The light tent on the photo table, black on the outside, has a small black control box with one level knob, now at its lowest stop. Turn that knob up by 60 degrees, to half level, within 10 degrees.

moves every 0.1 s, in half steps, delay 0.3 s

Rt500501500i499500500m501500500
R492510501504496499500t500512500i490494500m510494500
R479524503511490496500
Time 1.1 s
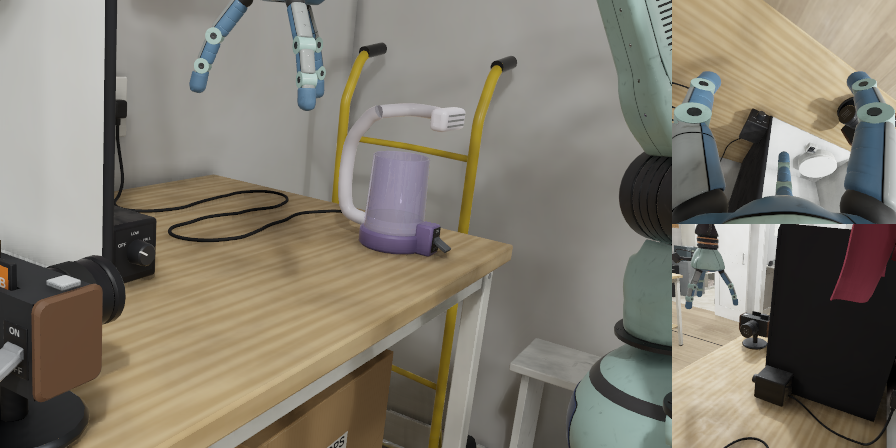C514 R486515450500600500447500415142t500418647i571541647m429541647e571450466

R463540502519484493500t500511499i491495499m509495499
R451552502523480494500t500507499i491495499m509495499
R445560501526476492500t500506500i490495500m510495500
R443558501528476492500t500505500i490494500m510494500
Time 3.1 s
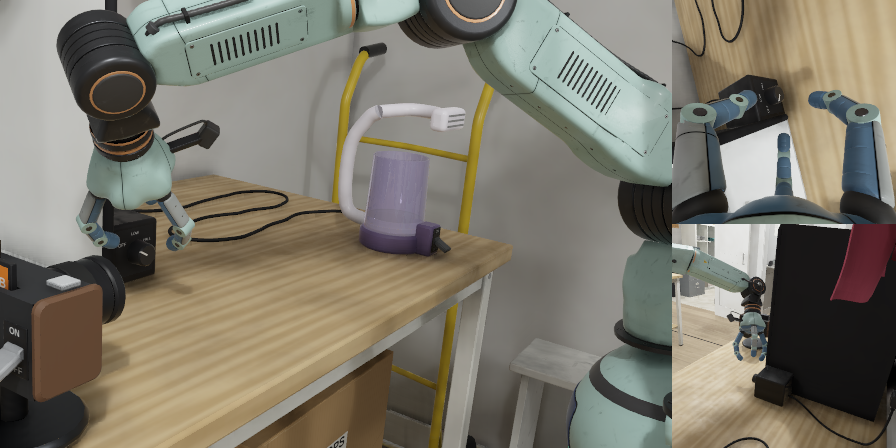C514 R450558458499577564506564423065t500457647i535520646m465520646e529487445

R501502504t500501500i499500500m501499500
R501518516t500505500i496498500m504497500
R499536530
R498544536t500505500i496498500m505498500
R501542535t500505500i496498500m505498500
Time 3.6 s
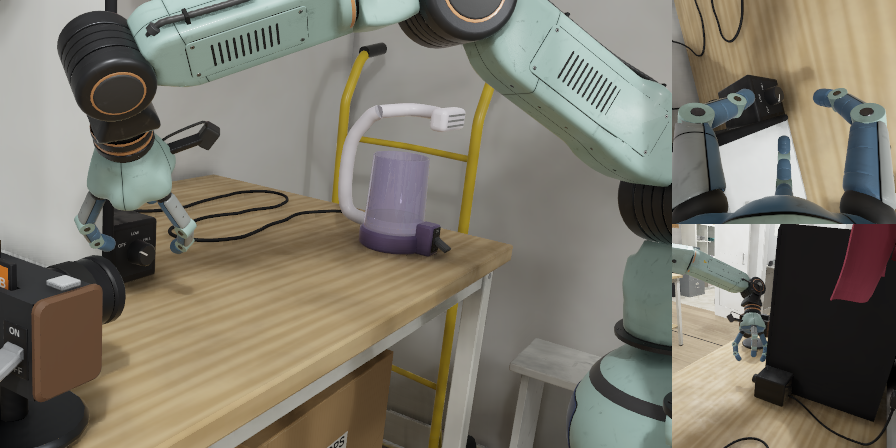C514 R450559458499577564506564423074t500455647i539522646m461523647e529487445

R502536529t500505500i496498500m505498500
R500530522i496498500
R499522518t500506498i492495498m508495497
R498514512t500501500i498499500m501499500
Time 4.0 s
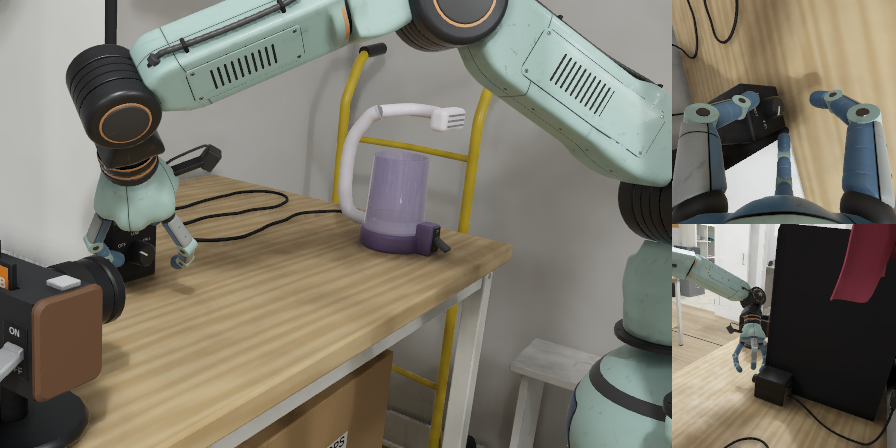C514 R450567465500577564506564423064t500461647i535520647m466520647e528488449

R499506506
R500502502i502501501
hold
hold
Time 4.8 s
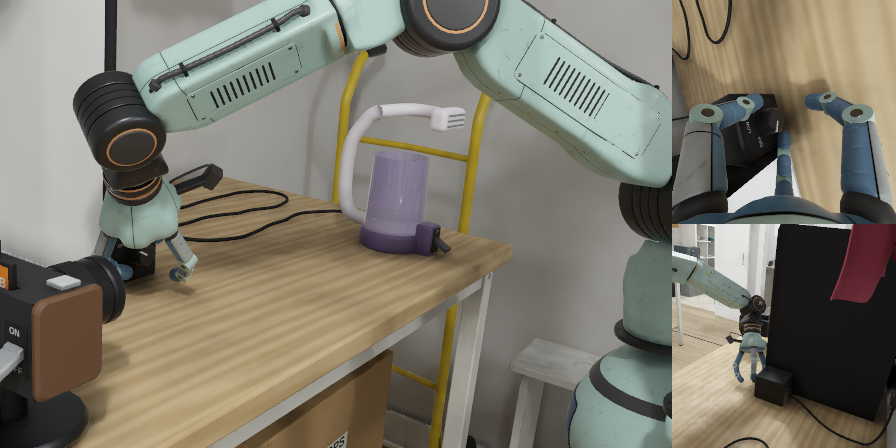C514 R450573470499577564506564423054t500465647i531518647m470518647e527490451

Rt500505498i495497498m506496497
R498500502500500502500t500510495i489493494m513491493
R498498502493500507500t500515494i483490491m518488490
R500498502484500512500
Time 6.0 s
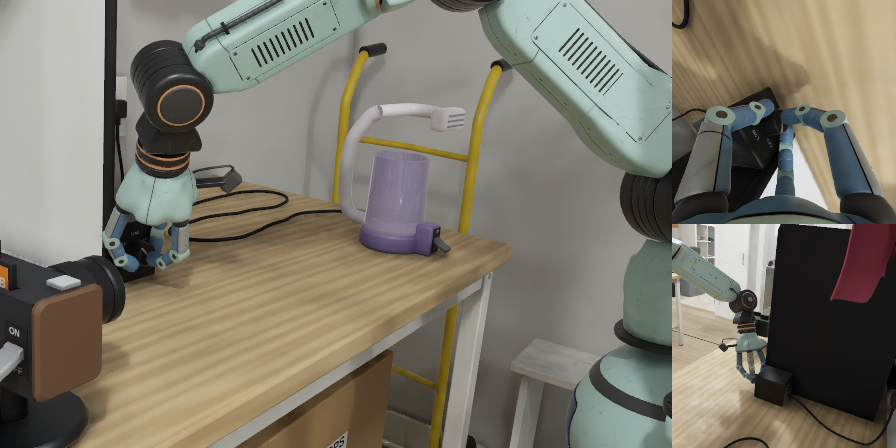C514 R449573471483590541496541409017t500478646i504502639m482514646e535477459

R504500503469500519500
R504500503469500519500
R504498503469498519500
R504500503469498519500t500513494m515483490
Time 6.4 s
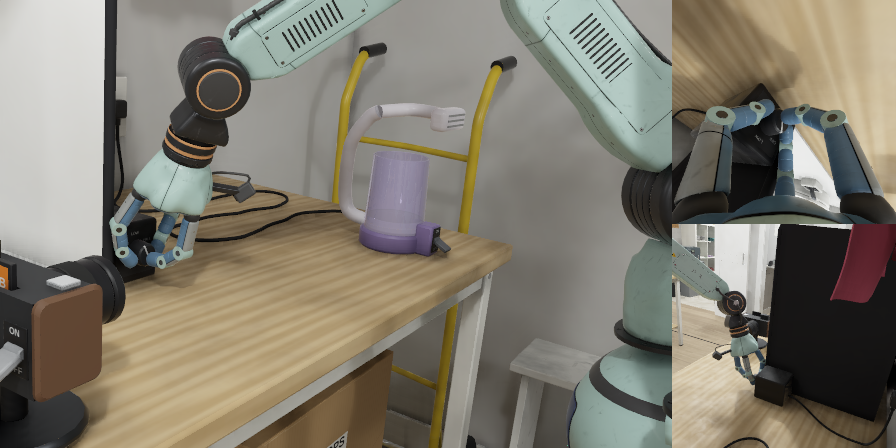C514 R449573470468593517492515401017t500478646i504502639m482514646e542469466

R506500503471500520500
R505498505475500516500
R503498505482500511500
R504498503489500508500m514482490
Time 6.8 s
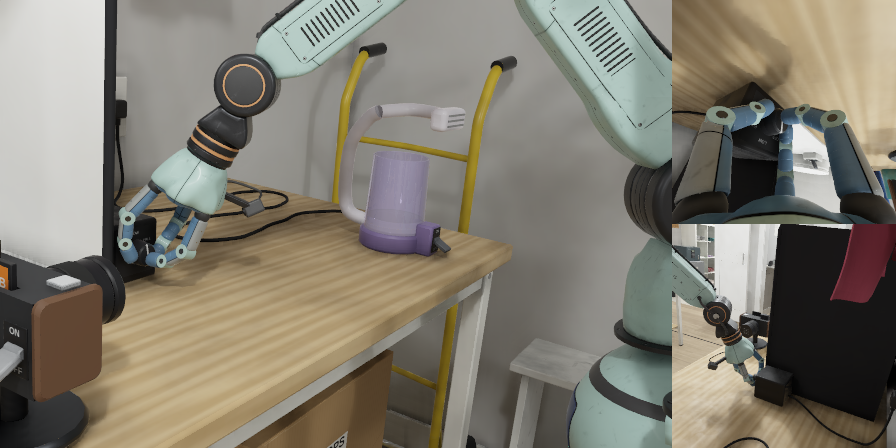C514 R449573470456590497491493401017t500478646i504502639m482514646e547466472

R504498503493498505500
hold
Rm514480490
R504498503500500500500
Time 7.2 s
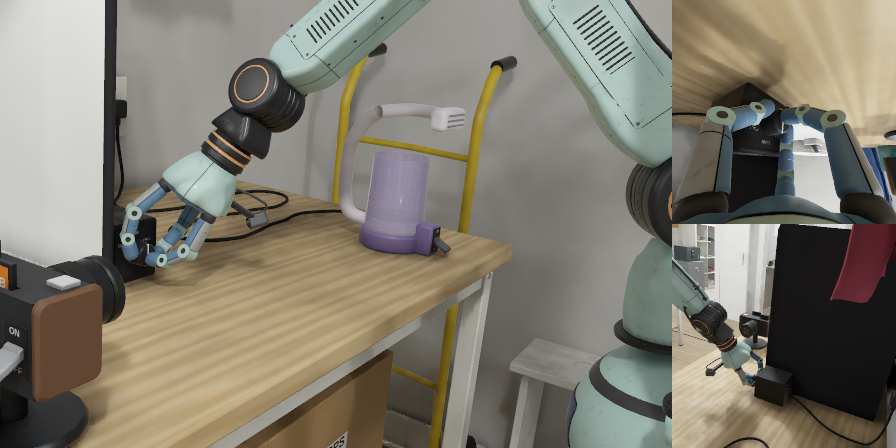C514 R448573470447584485492478403017t500479646i505502639m482515646e548465475

hold
R502498500t500509497m513488493
R505498497t500503499m504494498
R507496493t500499500i501501500m499500500
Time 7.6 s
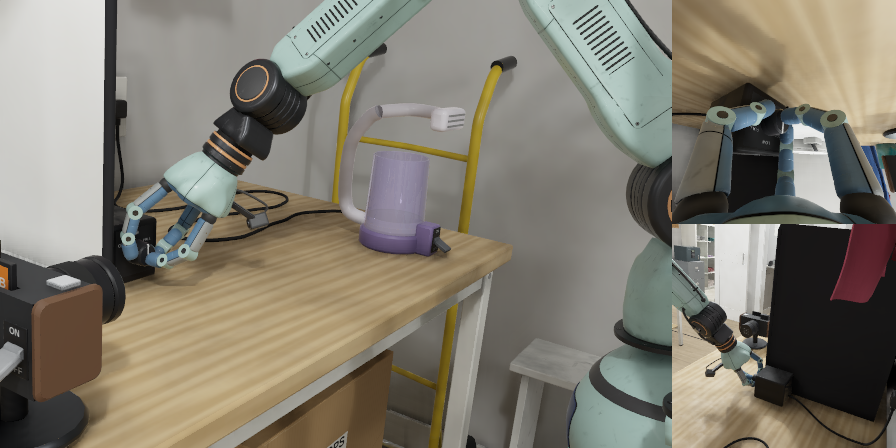C514 R448573470447583484493477403017t500479645i505502639m482515647e548465475

R511496492t500497500i503502501m497501500
R516490490t500496499i505503500m496503499
R529472495t500486500i518511505m488505499
R543452499t500485500i520512506m490503500
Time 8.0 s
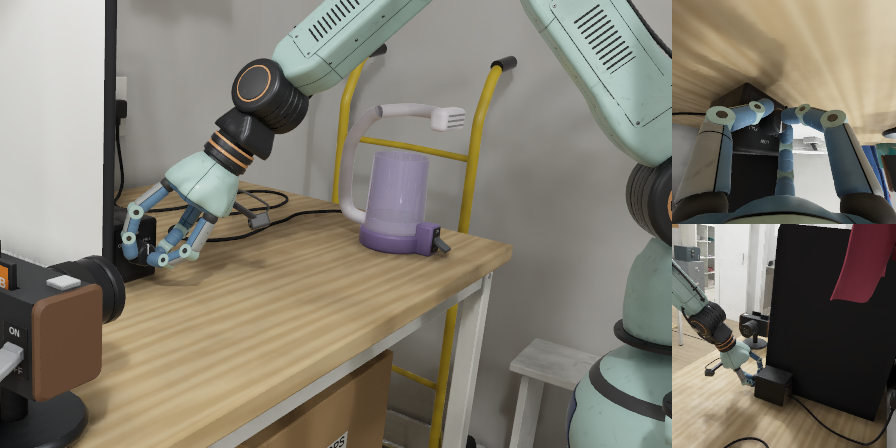C514 R449572470447583485493477403020t500477646i505503639m480515647e549464475

R552438506t500492500i518511506m493501500
R551434510t500499500i511506503
R543444511i506503502
R529460507i504502501m500499500
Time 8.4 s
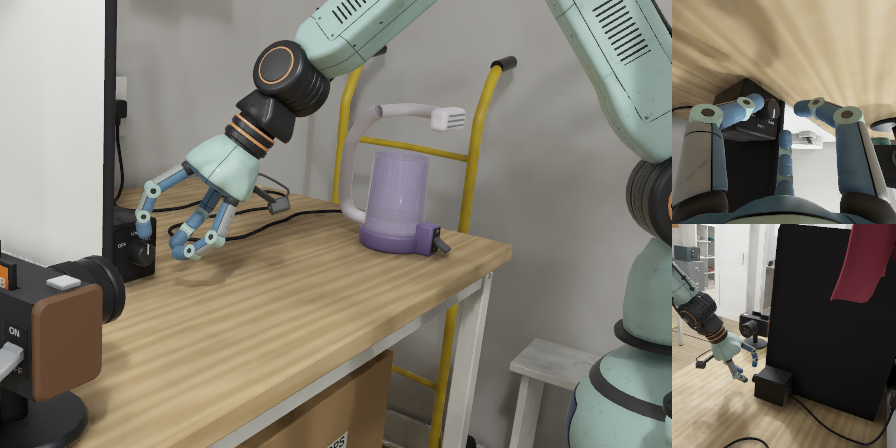C514 R457565469447583484493477403048t500463646i521513644m470519647e555459474

R515478504
R504492501
hold
hold
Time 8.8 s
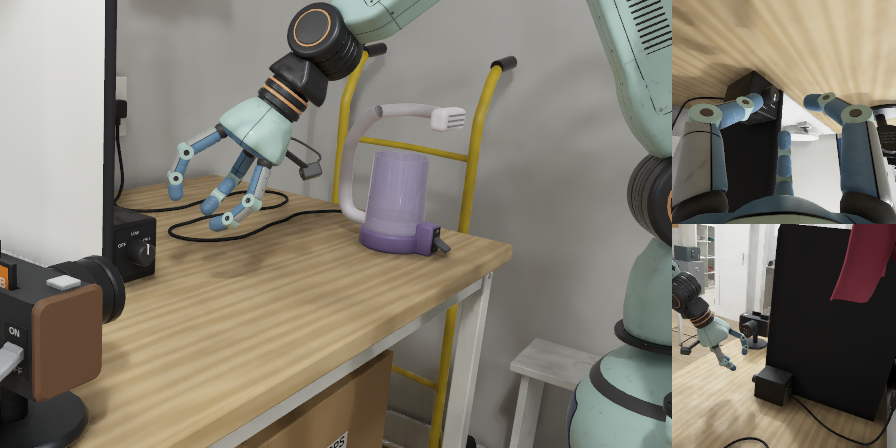C514 R464555471447583484493477403054t500464646i529517646m469518647e568452474

hold
hold
hold
hold
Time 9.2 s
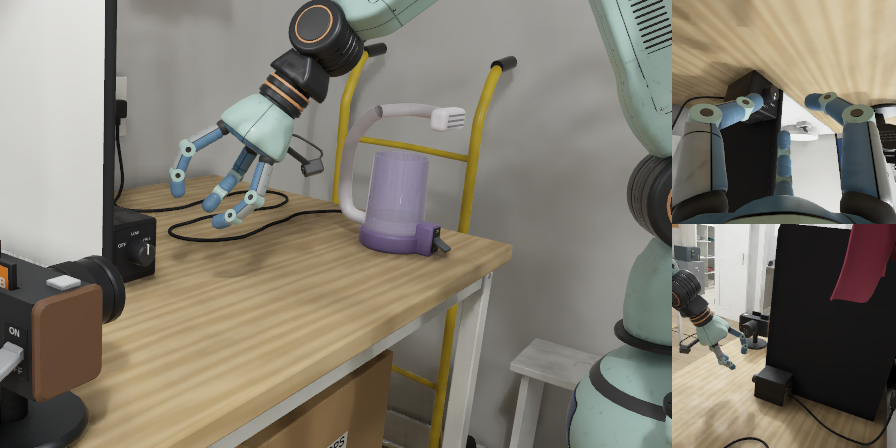C514 R465553471447583484493477403054t500465646i530518646m469518647e569452474

hold
hold
hold
hold
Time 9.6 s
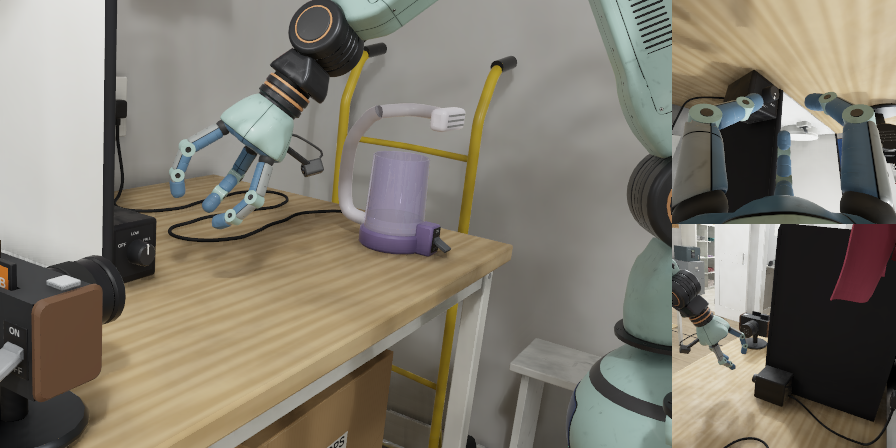C514 R465554471447584484493477403054t500465646i530518646m469518647e569452474

hold
hold
hold
hold
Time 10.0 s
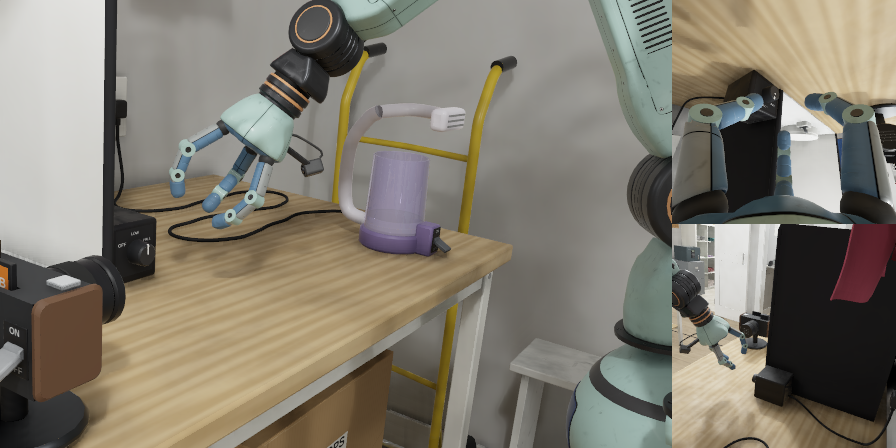C514 R465554471447584484493477403054t500465646i530518646m469518647e569452474

done
